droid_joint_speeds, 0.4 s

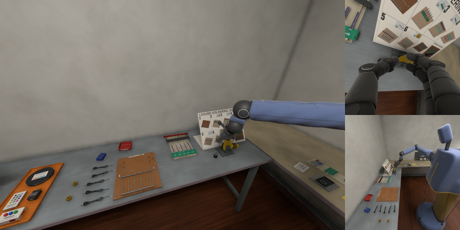R joints 118 74 -123 123 -70 -37 -150, 728 -568 987, 57 -33 -75, 10 -89 45, 16, tips 0 -20 177, 15 18 178, -15 19 178. Torso joints 678. Base. Head -16 27. Camera 143 -34 1524, 86 -24 -46, -27 -96 0

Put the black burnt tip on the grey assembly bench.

[0.06, 0.10, 0.10, -0.09, -0.05, -0.15, -0.14, 0.89, 0.000, 0.000, 0.000, 0.000, 0.000, 0.000, 0.000, 0.000, 0.000, 0.000, 0.000, 0.000, 0.000, 0.00, 0.00]
